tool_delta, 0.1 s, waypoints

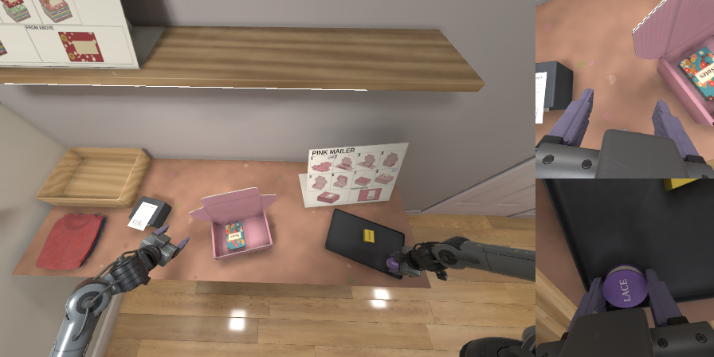R 525 859 78, 0 100 0, 38 0 93, 51. L -336 702 159, 9 77 63, 86 26 -44, 76. Base. Camera 877, 0 87 49, 100 0 0

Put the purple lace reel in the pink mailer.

R501500473500500500497 L500500500501500499500 B500500500
